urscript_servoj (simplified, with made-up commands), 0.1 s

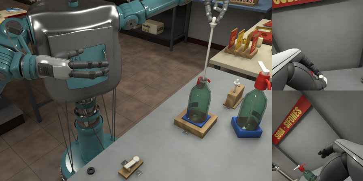R joints 57 34 -20 109 -86 57 -113, 502 -72 426, -25 96 -10, 97 25 -4, 96, tips 15 -12 123, 21 106 124, 4 106 125. L joints -18 105 63 111 87 -80 85, 487 372 465, 36 -40 -84, -76 -65 -2, 1, tips 15 -36 124, 16 -59 126, 6 -44 63. Torso joints 290. Base. Camera 1045 -221 690, -74 39 -56, 47 88 -1
right: servoj([0.9976, 0.5952, -0.3578, 1.8962, -1.5079, 0.9984, -1.9703])
right: rq_move(0)
right: set_thumb([0.015, -0.012, 0.123])
right: set_index([0.021, 0.106, 0.124])
right: set_middle([0.004, 0.106, 0.125])
left: servoj([-0.3067, 1.8391, 1.1070, 1.9293, 1.5108, -1.3996, 1.4801])
left: rq_move(254)
left: set_thumb([0.015, -0.036, 0.124])
left: set_index([0.016, -0.059, 0.126])
left: set_middle([0.006, -0.044, 0.063])
set_torso([0.290])
set_base([0.000, 0.000, 0.0000])

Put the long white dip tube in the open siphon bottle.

left: servoj([-0.3107, 1.8274, 1.0996, 1.9449, 1.5007, -1.3925, 1.4855])
left: rq_move(255)
left: set_thumb([0.017, -0.051, 0.119])
left: set_index([0.019, -0.043, 0.120])
left: set_middle([0.006, -0.044, 0.064])
